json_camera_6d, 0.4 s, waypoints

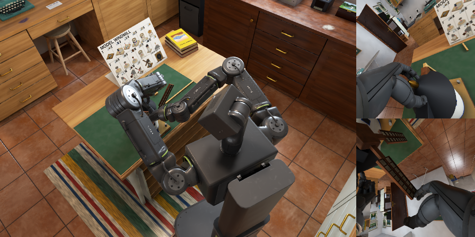R -177 -38 1118, -83 -53 21, -48 85 23, 51, tips 12 7 105, 17 71 105, 5 71 106, -8 34 56, -18 33 50. L -179 -81 1294, 3 59 80, 97 17 -16, 40, tips 14 -13 104, 21 -65 105, 5 -66 105, -8 -34 53, -18 -33 48. Base. Camera 1226, -3 -60 -80
{"right": {"position": [-0.177, -0.038, 1.118], "rotation": [0.297, -0.095, 0.950, -0.480, 0.846, 0.234], "gripper": 0.051, "thumb": [0.012, 0.007, 0.105], "index": [0.017, 0.071, 0.105], "middle": [0.005, 0.071, 0.106], "ring": [-0.008, 0.034, 0.056], "little": [-0.018, 0.033, 0.050]}, "left": {"position": [-0.179, -0.081, 1.294], "rotation": [0.233, -0.786, 0.572, 0.972, 0.172, -0.160], "gripper": 0.040, "thumb": [0.014, -0.013, 0.104], "index": [0.021, -0.065, 0.105], "middle": [0.005, -0.066, 0.105], "ring": [-0.008, -0.034, 0.053], "little": [-0.018, -0.033, 0.048]}, "base": [0.000, 0.000, 0.000]}

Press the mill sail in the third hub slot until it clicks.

{"right": {"position": [-0.181, -0.040, 1.118], "rotation": [0.321, -0.107, 0.941, -0.465, 0.848, 0.255], "gripper": 0.050, "thumb": [0.012, 0.007, 0.105], "index": [0.028, 0.070, 0.105], "middle": [0.005, 0.071, 0.106], "ring": [-0.008, 0.034, 0.055], "little": [-0.017, 0.033, 0.050]}, "left": {"position": [-0.180, -0.075, 1.301], "rotation": [0.232, -0.778, 0.584, 0.972, 0.165, -0.166], "gripper": 0.025, "thumb": [0.013, -0.022, 0.103], "index": [0.020, -0.061, 0.104], "middle": [0.005, -0.062, 0.104], "ring": [-0.008, -0.035, 0.053], "little": [-0.018, -0.033, 0.048]}, "base": [0.000, 0.000, 0.000]}
